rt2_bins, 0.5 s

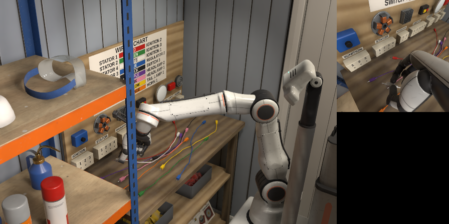R 611 281 118, 24 42 -88, 50 -83 -26, 0, tips 22 53 154, 28 79 157, 9 64 89, -15 61 79, -31 59 72. Base. Camera -291 1284 1011, 50 -74 -45, -83 -56 1

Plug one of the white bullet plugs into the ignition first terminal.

0 175 188 94 160 144 39 255 128 128 128 128 128 128 128 128 128 128 128 128 128 128 128 128 128 128
